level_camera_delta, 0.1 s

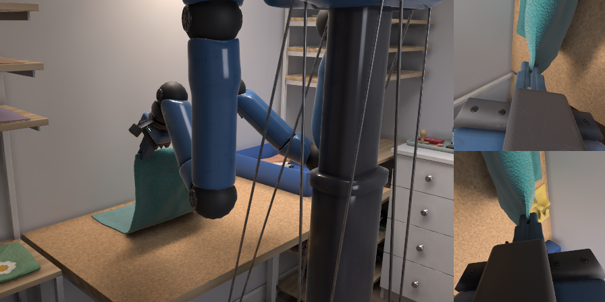R -74 349 1424, -41 80 43, -56 -60 57, 4. L -229 350 1275, -42 80 43, 56 60 -58, 4. Base. Camera 615, 0 26 97, 100 -1 0

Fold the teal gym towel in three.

R516522484495500496496 L515522484496500495496 B500500500
